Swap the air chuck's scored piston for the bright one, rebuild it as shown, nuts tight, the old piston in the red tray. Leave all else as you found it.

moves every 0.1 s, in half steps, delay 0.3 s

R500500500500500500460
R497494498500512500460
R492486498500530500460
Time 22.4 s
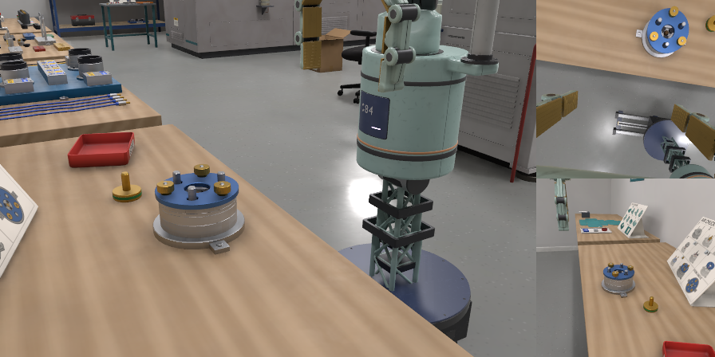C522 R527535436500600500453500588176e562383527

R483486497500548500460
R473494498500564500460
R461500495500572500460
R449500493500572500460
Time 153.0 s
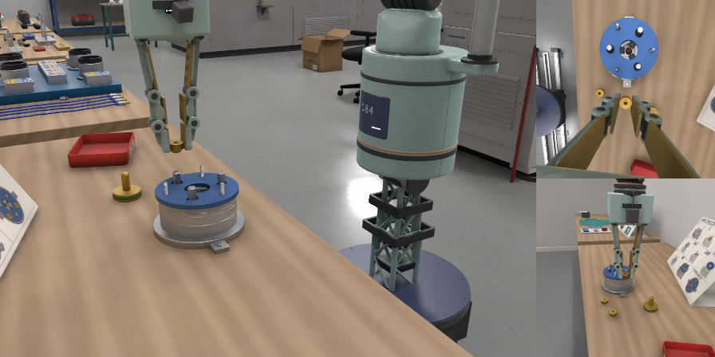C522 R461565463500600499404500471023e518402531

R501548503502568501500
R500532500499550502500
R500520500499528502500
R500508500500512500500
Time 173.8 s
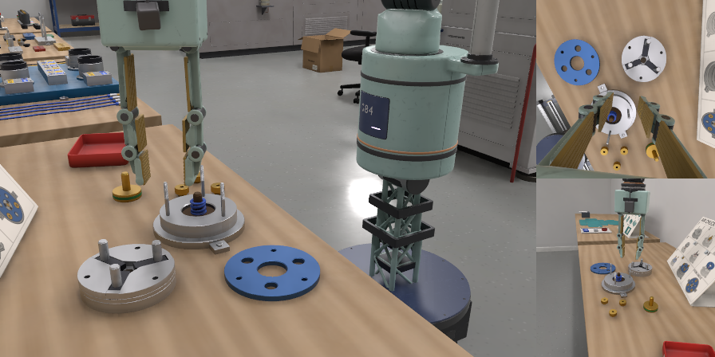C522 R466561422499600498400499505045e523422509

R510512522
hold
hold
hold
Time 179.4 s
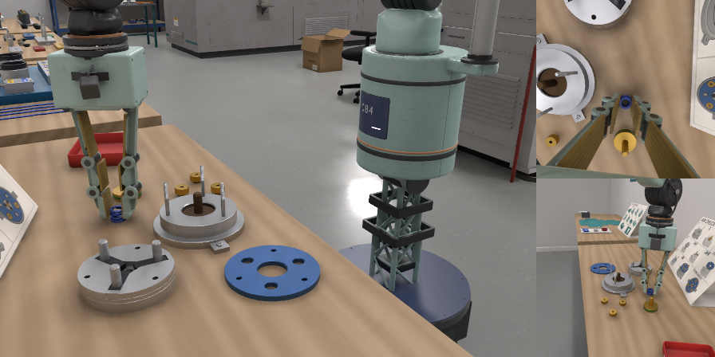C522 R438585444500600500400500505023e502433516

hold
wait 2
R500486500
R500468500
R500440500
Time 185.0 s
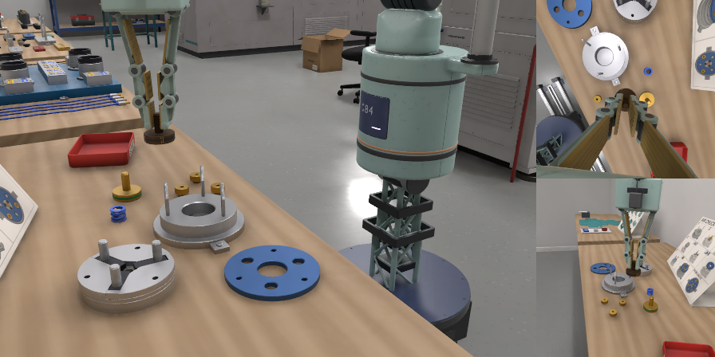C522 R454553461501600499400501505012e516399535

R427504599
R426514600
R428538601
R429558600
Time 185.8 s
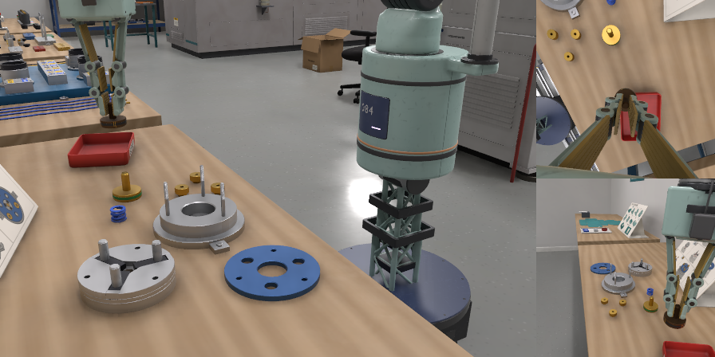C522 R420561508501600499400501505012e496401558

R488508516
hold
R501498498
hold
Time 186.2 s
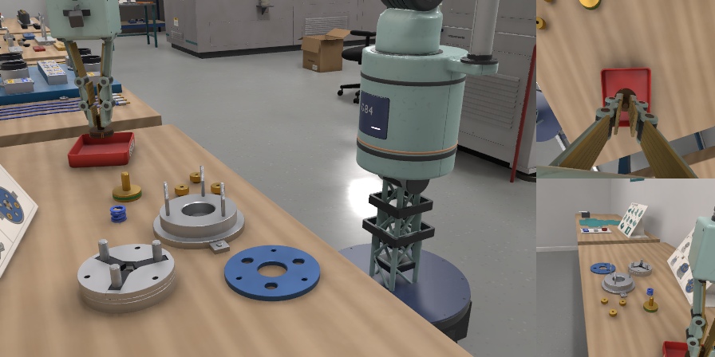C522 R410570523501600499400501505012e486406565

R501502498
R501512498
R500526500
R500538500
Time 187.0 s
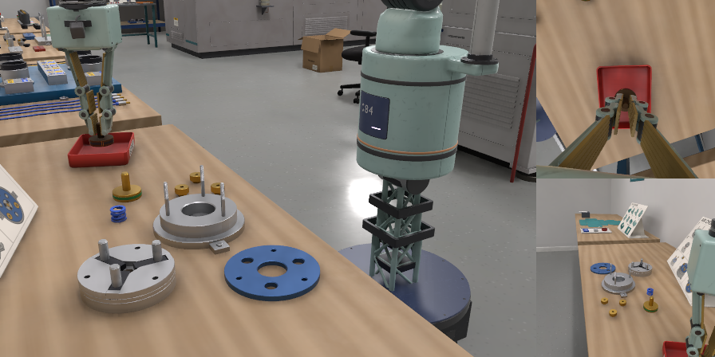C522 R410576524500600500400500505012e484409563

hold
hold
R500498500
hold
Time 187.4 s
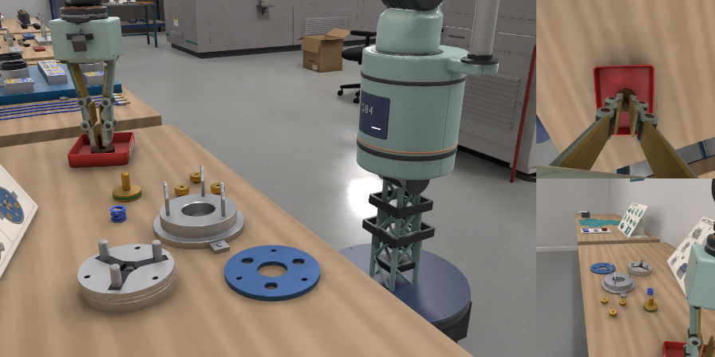C522 R410581524500600500400500505012e482412562

hold
hold
R500500500500500500515
hold
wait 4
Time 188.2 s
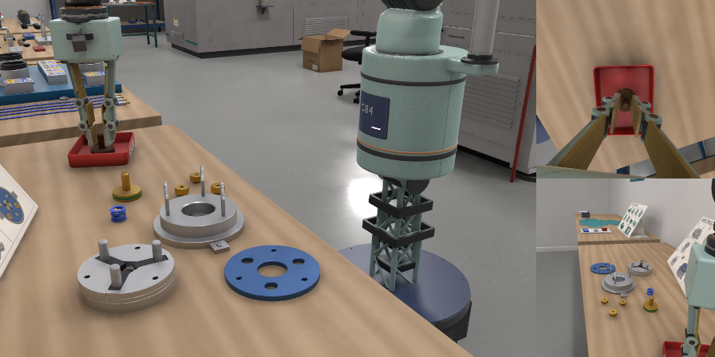C522 R410581524500600500400500505028e483412562

R500488500
R500472500
R502450501
R502440497
R509452482
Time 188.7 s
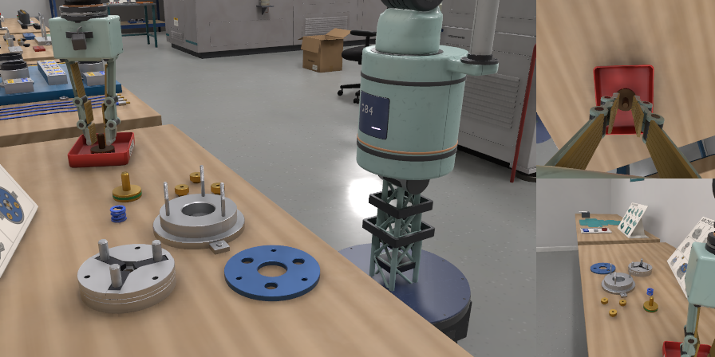C522 R410579524500600500400500505028e483411563

R518476462
R532494431
R545498406
R553500392
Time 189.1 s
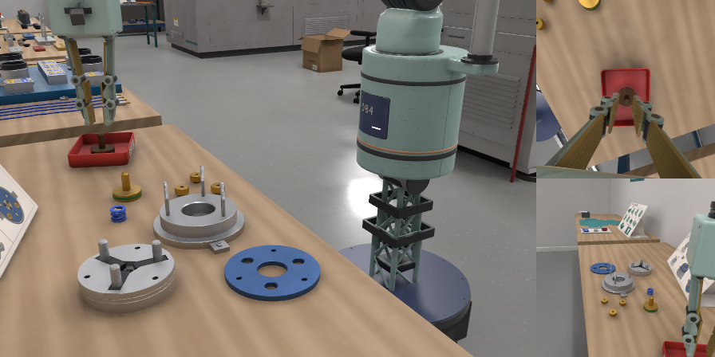C522 R411568521500600500400500505028e488405564

R553502387
R554500386
R555504388
R552510394
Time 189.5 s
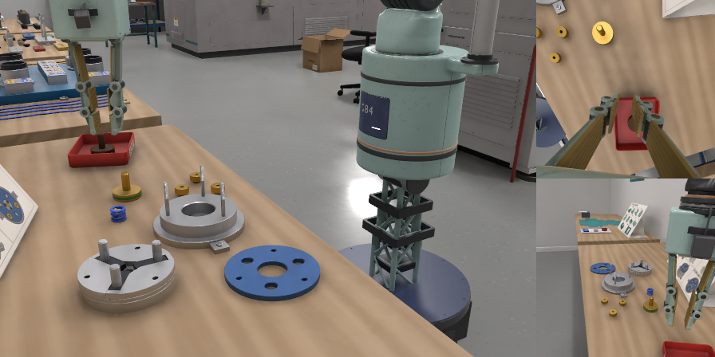C522 R419568503500600501400500505028e493406553

R548516400
R535520425
R522518455
R509510482
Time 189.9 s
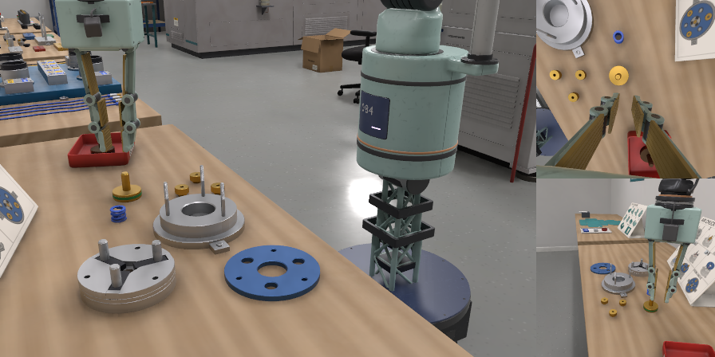C522 R432569476500600501400500505028e501410538

R503504495
hold
R499500502
hold
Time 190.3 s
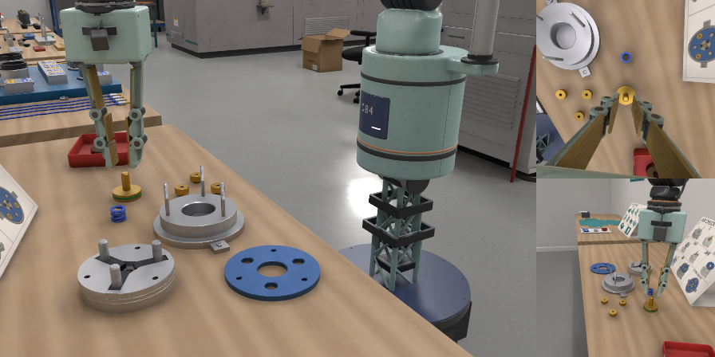C522 R436572467500600501400500505028e503415531

hold
R500514500
R500528500
R498538499
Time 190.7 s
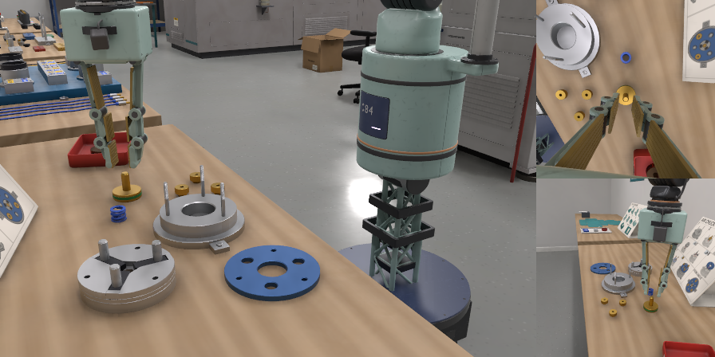C522 R436572467500600500400500505028e503414531

R500538500
R501528498
R501518498
hold
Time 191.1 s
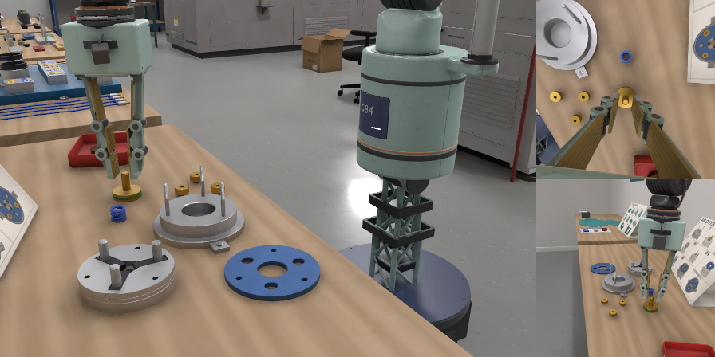C522 R436577467500600500400500505028e501417530

hold
hold
R500500500500500500472
hold
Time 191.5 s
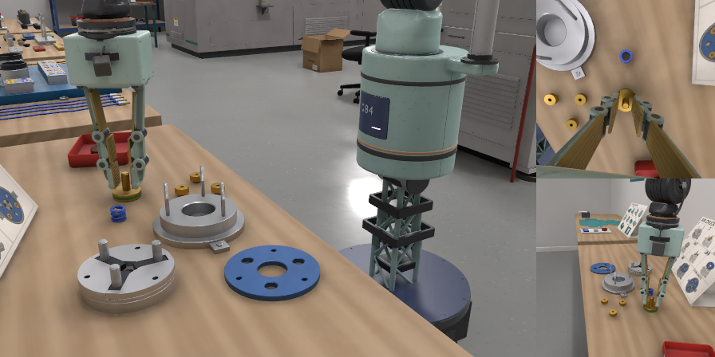C522 R436582467500600500400500505028e500420529

hold
hold
hold
hold
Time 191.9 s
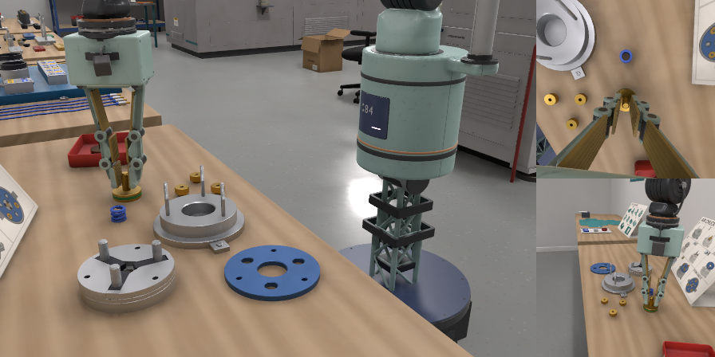C522 R436582467500600500400500505013e500420529

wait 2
R500492500
R500480500
R500458500
R505440496
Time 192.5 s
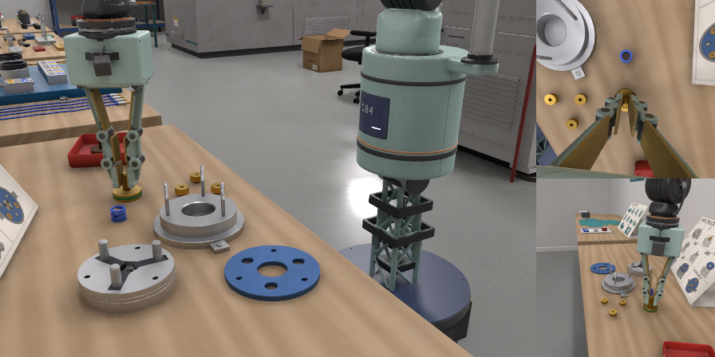C522 R436582467500600500400500505012e500420529

R523426481
R542422465
R566424444
R582430428
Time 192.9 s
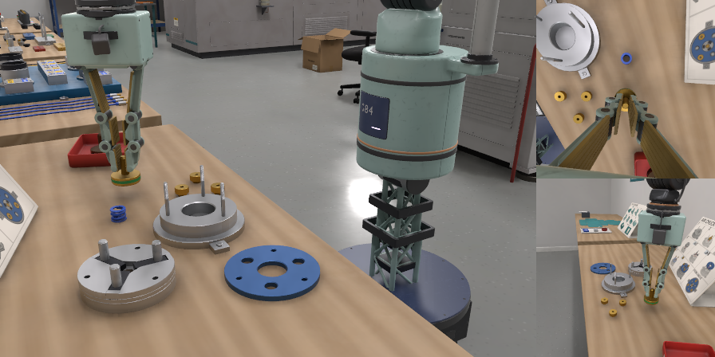C522 R437572466500600500400500505012e503415531

R591452422
R591476422
R582494428
R574498439
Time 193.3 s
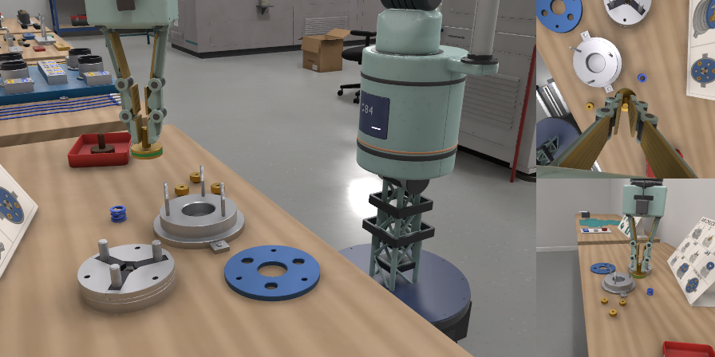C522 R452556453499600500400499505012e515406529

R551506458
R528518477
R510542492
R501562498
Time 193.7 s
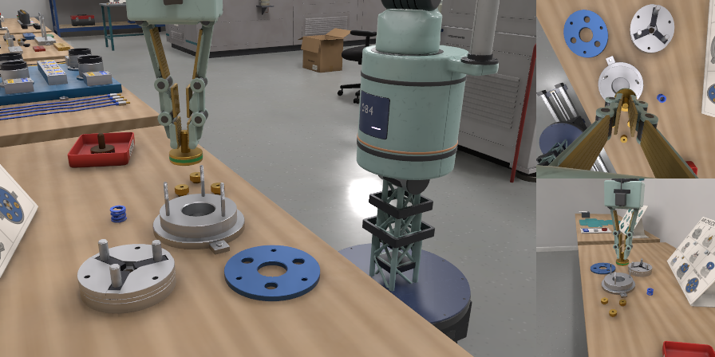C522 R470555438499600501400499505012e526406520

R498562499
R499548502
R500532500
R502520501
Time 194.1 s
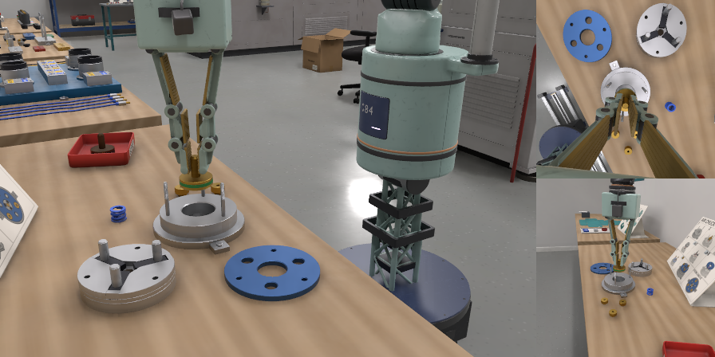C522 R472565436501600501400500505012e526411516

R502506501
hold
hold
R500500500
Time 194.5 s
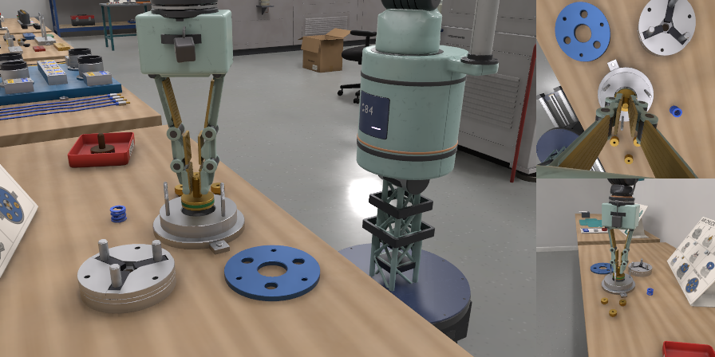C522 R472572436500600500400500505012e524415513

R500504500
R500506500
R500508500
R500510500
R500510500
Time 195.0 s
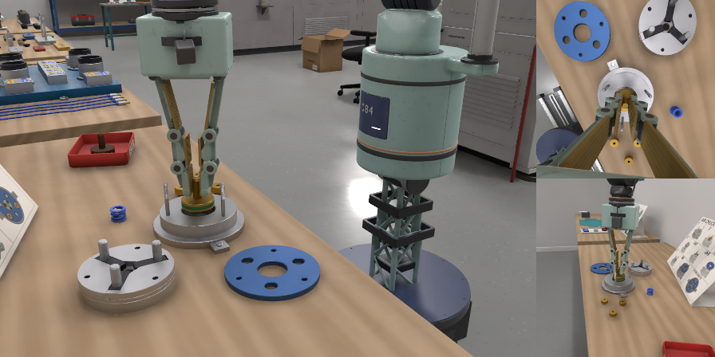C522 R472573436500600500400500505012e524415513

R500508500
R500508500
R500508500
R500508500
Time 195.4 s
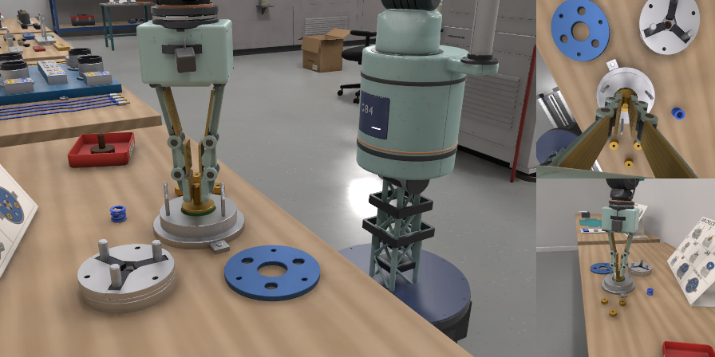C522 R472575436500600500400500505012e523416512

R500508500
R500510500
R500508500
hold
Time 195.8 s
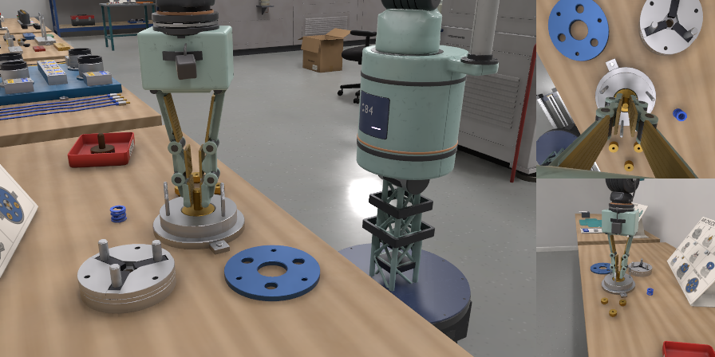C522 R472577436500600500400500505012e523418512

hold
R500504500500500500515
hold
hold
hold
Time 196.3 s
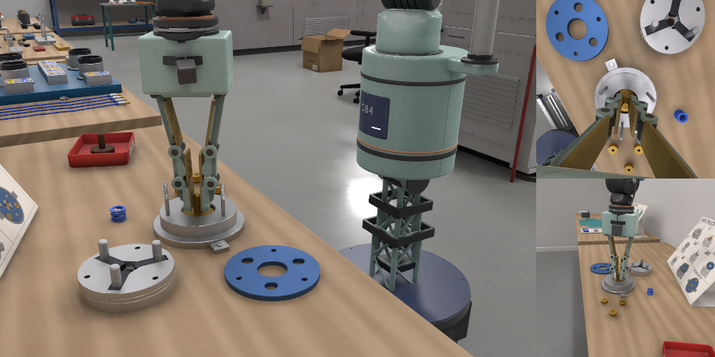C522 R472579436500600500400500505012e522419511

hold
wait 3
R500486500
R499470502
R499444502
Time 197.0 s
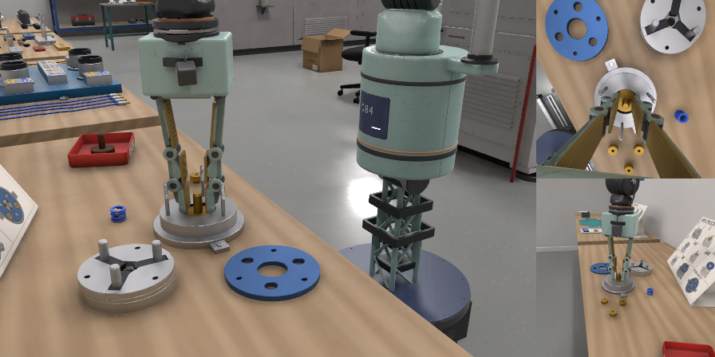C522 R472579436500600500400500505028e522419511

R500428500
R500428500
R496444500500500500508
R476472505
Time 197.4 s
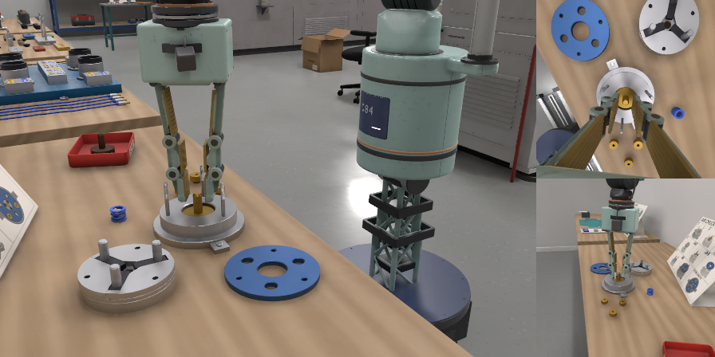C522 R472573436500600500400500505028e524415513

R452490511
R418502516
R395504524
R388512524
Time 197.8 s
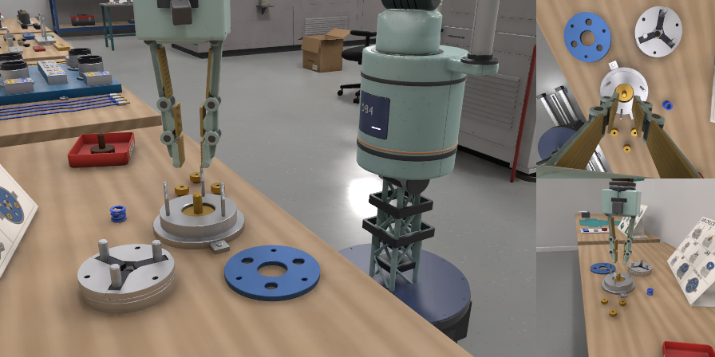C522 R470560437499600499400499505034e525409518

R396524522
R425548516
R456568511
R482570503
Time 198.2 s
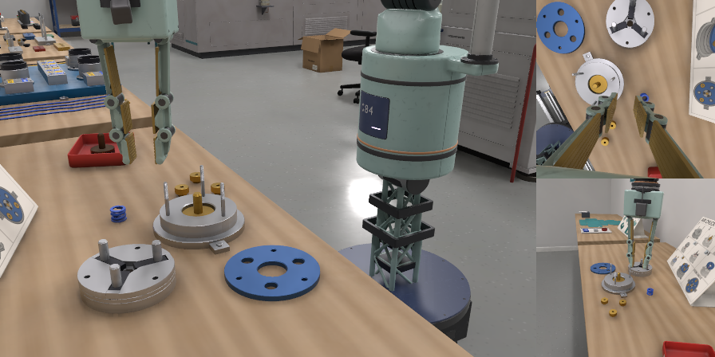C522 R449561442501600500400501505036e513416520

R495556501
R500536500
R502522501
R502510501
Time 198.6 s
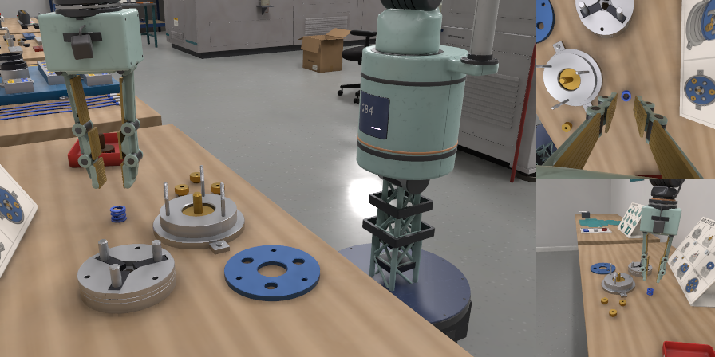C522 R438572444502600500400502505036e504427519

hold
hold
R500514500
R500530500
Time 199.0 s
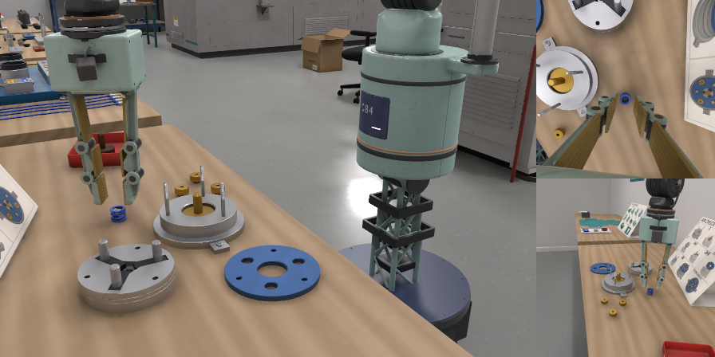C522 R438579444500600500400500505036e503430518

R500534500
R500522500
R500510500
hold
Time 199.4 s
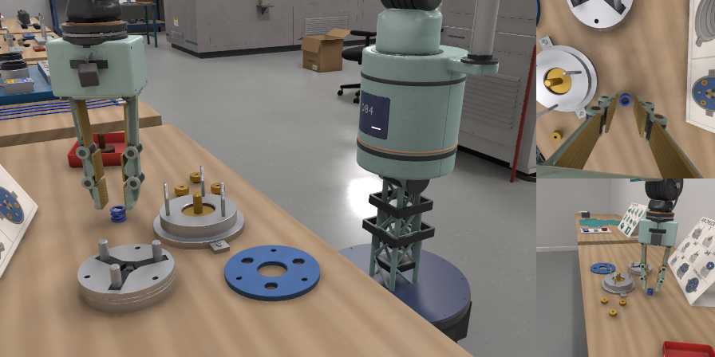C522 R438582444500600500400500505036e503431517

hold
R500498500500500500483
R500500500
hold
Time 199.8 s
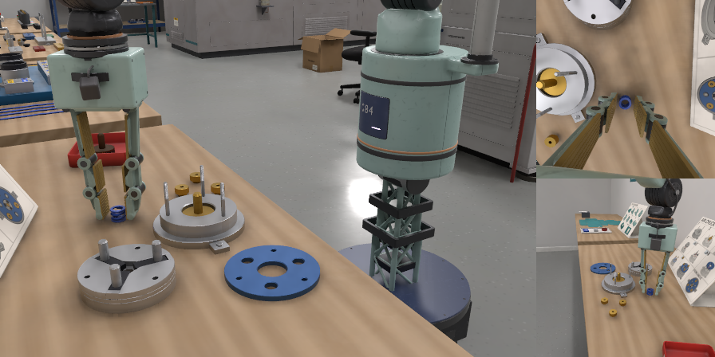C522 R438585444500600500400500505036e502433516

hold
hold
R500500500500500500494
hold
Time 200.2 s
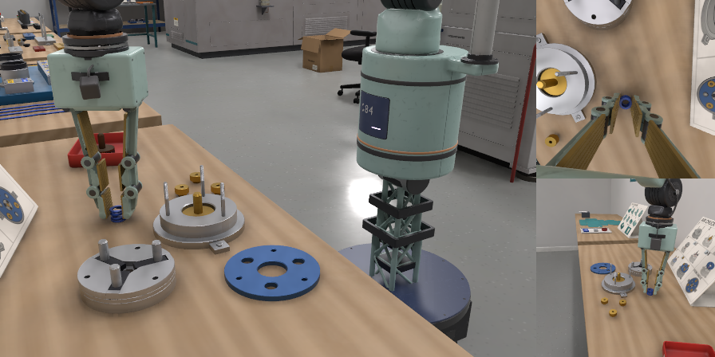C522 R438585444500600500400500505024e502433516

hold
R500492500
R500480500
R500458500
R502442501
R505428499
R514424497
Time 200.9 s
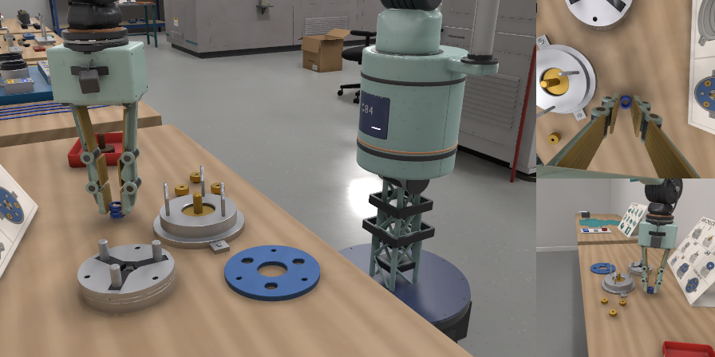C522 R438582444500600500400500505023e503432517

R537426492
R567434486
R595458477
R611480473
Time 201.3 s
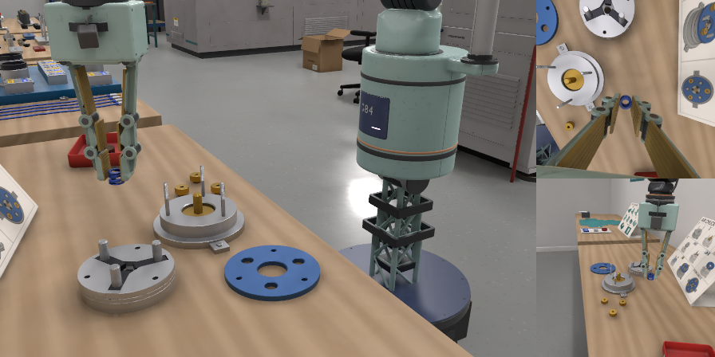C522 R440567444500600499400500505023e507423520

R606496475
R588498481
R554510488
R526520495
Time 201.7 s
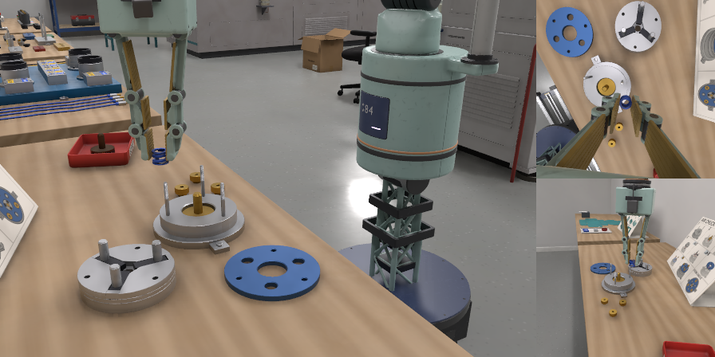C522 R462559439499600499400499505023e520411520

R507538500
R500544500
R498536499
R500522500
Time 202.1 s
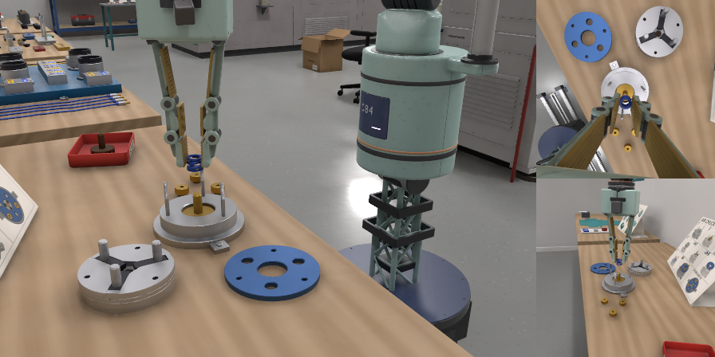C522 R472562437499600500400499505023e527409517

R500508500
R500502500
hold
hold
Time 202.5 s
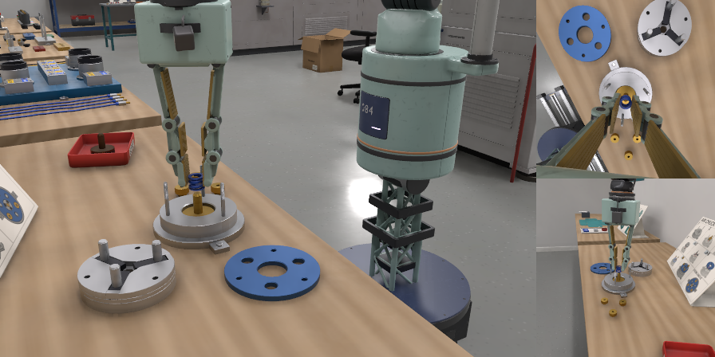C522 R472569437500600500400500505023e525413515

R500502500
R500506500
R500510500
R500510500
R500510500
